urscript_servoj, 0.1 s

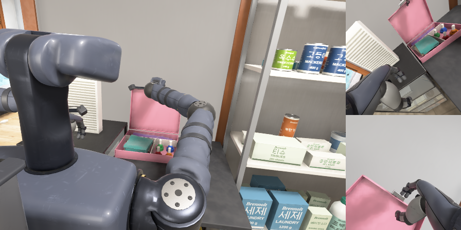R joints 107 14 -102 60 25 -46 84, 830 -64 310, 76 -1 -65, 65 0 76, 43, tips 15 18 124, 24 76 125, 6 77 125, -10 40 66, -21 39 59. L joints 120 59 -98 137 74 -82 80, 433 184 167, 5 0 -100, -100 0 -5, 48, tips 15 -15 124, 24 -78 125, 6 -79 125, -9 -40 65, -21 -39 60. Torso joints 552. Base. Camera -225 -211 545, 94 3 -33, 7 -99 9
servoj([1.8716, 0.2374, -1.7871, 1.0516, 0.4373, -0.7961, 1.4717]) # right
rq_move(140) # right
set_thumb([0.015, 0.018, 0.124]) # right
set_index([0.024, 0.076, 0.125]) # right
set_middle([0.006, 0.077, 0.125]) # right
set_ring([-0.010, 0.040, 0.066]) # right
set_little([-0.021, 0.039, 0.059]) # right
servoj([2.0991, 1.0296, -1.7152, 2.3970, 1.2950, -1.4385, 1.3889]) # left
rq_move(127) # left
set_thumb([0.015, -0.015, 0.124]) # left
set_index([0.024, -0.078, 0.125]) # left
set_middle([0.006, -0.079, 0.125]) # left
set_ring([-0.009, -0.040, 0.065]) # left
set_little([-0.021, -0.039, 0.060]) # left
set_torso([0.552])
set_base([0.000, 0.000, 0.0000])

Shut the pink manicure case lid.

servoj([1.8583, 0.1975, -1.7785, 0.9500, 0.4489, -0.7415, 1.4427]) # right
rq_move(200) # right
set_thumb([0.016, 0.029, 0.122]) # right
set_index([0.023, 0.069, 0.124]) # right
set_middle([0.006, 0.070, 0.124]) # right
set_ring([-0.010, 0.041, 0.065]) # right
set_little([-0.021, 0.040, 0.058]) # right
rq_move(128) # left
set_little([-0.021, -0.039, 0.059]) # left
set_base([0.000, 0.000, -0.0003])
